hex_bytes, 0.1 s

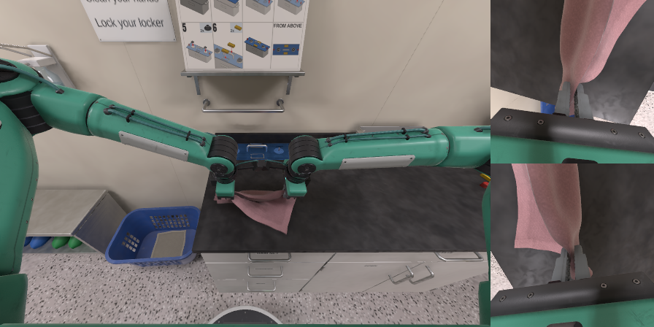R 141 447 354, 0 97 23, 0 -23 97, 8. L -54 445 350, 1 97 22, -1 22 -97, 8. Base. Head 0 41. Camera 537, 0 66 75, 100 0 0

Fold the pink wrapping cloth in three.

7FE7AB83A7BD8007FEF2980284E8378577FD7FEF1D800800800800800
